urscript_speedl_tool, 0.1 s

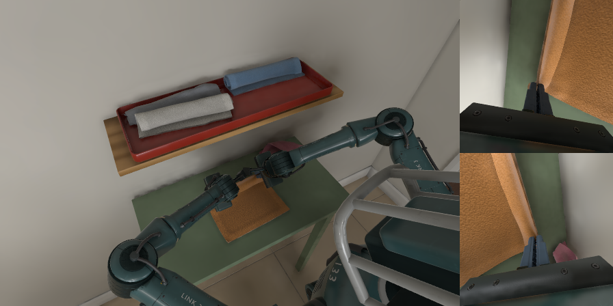R 96 777 590, -23 86 46, -38 -52 76, 4. L -67 780 505, -23 86 46, 37 51 -77, 3. Base. Camera 836, -1 75 67, 100 1 0

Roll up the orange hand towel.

speedl(in_tool([0.000, -0.022, -0.015, -0.48, -0.03, -0.02]), a=5) # right
rq_move(246) # right
speedl(in_tool([0.010, 0.013, -0.021, 0.46, 0.01, 0.00]), a=5) # left
rq_move(248) # left
set_base([0.000, 0.000, 0.00])
